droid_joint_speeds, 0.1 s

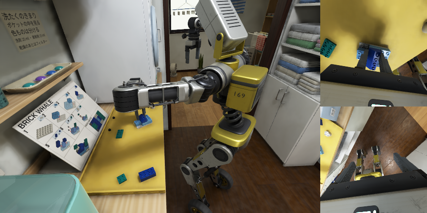R joints 131 43 -94 117 -52 98 -105, 309 -142 291, 0 0 -100, 0 -100 0, 110. L joints 109 67 -120 118 -89 76 -149, 376 293 52, 0 0 -100, -30 -95 0, 31. Torso joints 392. Base. Camera -214 734 571, 59 -61 -53, -74 -67 -6

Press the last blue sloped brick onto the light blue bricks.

[0.01, 0.00, 0.00, 0.00, 0.01, 0.01, 0.00, 0.00, 0.01, 0.00, 0.00, 0.01, 0.00, 0.01, 0.00, 0.81, -0.002, 0.000, 0.000, 0.00]
